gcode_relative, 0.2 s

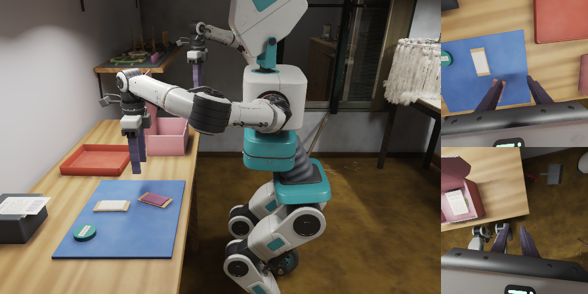R 363 -307 990, 0 0 -100, -25 -97 0, 30. L 451 317 895, 0 0 -100, 10 -99 0, 69. Base. Camera 119 1189 1351, 8 -91 -40, -100 -9 0

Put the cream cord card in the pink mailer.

T2 G91 G1 X17.9 Y41.0 Z-13.0 A-0.1 B0.5 C-0.1 S65.5
